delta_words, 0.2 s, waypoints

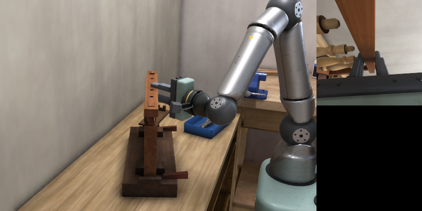R 0 329 1021, -75 0 66, 1 -100 1, 21. Base. Camera 568, 1 34 94, 100 -2 0

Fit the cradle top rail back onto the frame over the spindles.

R down 12 tipaway 0 close 21 B500500500
